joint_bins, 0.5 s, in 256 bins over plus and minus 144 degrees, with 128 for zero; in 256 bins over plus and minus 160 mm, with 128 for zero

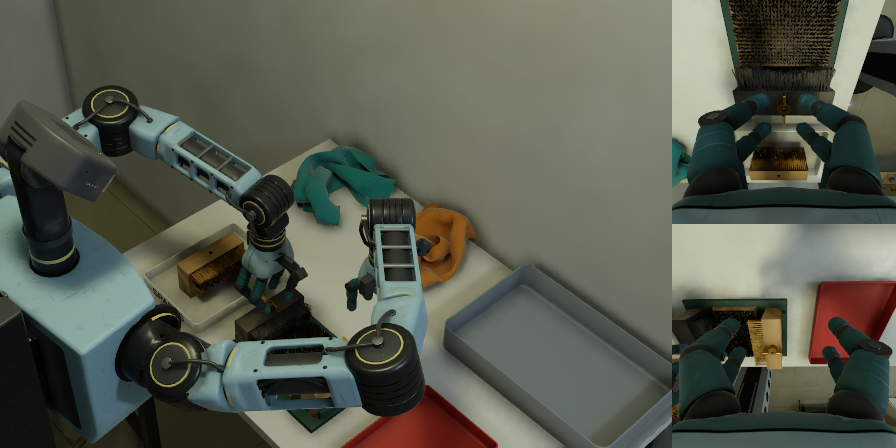R joints 123 62 -121 108 -76 84 -41, 452 -285 169, 0 0 -100, -13 -99 0, 91, tips 19 -54 131, 19 54 131, -19 54 131, -19 -54 131. L joints 96 3 -98 89 -83 82 -103, 403 -76 112, 0 0 -100, -99 13 0, 29, tips 19 23 131, 19 -23 131, -19 -23 131, -19 23 131. Torso joints 637. Base. Camera -506 -957 1497, 56 45 -69, 65 -76 2

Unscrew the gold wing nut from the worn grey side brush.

128 128 128 128 128 128 128 209 128 128 128 128 128 128 128 128 128 128 128 128 127 128 127 128 127 127 128 31 128 124 128 128 132 128 128 132 128 128 124 128 128 128 128 128
